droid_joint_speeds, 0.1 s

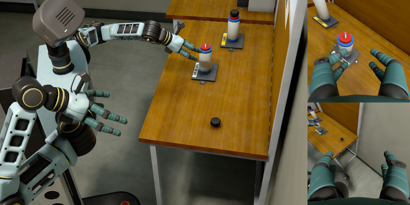R joints 99 136 -9 137 -28 91 -79, 182 -282 447, 77 15 -62, 27 -96 11, 112, tips 19 -66 131, 19 66 131, -19 66 131, -19 -66 131. L joints 24 63 -22 126 -144 72 -28, 548 295 170, 77 3 -63, 20 -96 21, 52, tips 19 34 131, 19 -34 131, -19 -34 132, -19 34 132. Torso joints 698. Base. Camera 220 -1033 1156, 8 73 -68, 98 -17 -7

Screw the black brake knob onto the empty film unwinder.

[0.00, 0.00, 0.00, 0.00, 0.00, 0.00, 0.00, 0.00, 0.000, 0.000, 0.000, 0.000, 0.000, 0.000, 0.000, 0.000, 0.000, 0.000, 0.000, 0.000, 0.45, -0.68, -0.42, -0.09, -0.26, 0.94, 0.58, 0.58, 0.000, -0.012, -0.010, 0.000, 0.033, -0.005, 0.000, 0.034, -0.010, 0.000, -0.033, -0.010, 0.000, 0.000, 0.000, 0.00]
